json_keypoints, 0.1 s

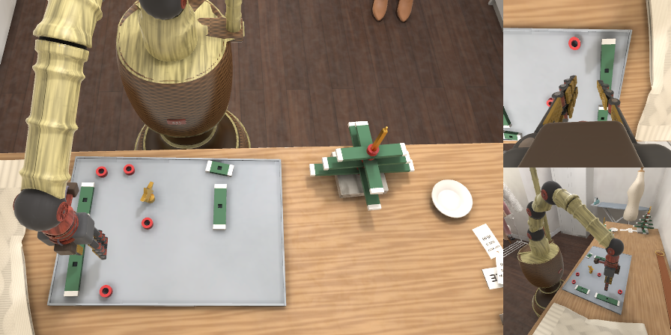R 683 -152 84, 0 0 -100, 2 -100 0, 43. Base. Camera 955 174 1080, -43 5 -90, 3 100 4
{"arm": {"points": [683.3, -152.4, 204.4, 682.3, -120.3, 84.5, 683.9, -183.5, 84.2]}, "base": [0.0, 0.0, 0.000]}

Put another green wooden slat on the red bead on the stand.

{"arm": {"points": [696.8, -191.4, 195.3, 696.9, -160.4, 75.2, 696.9, -223.6, 75.5]}}
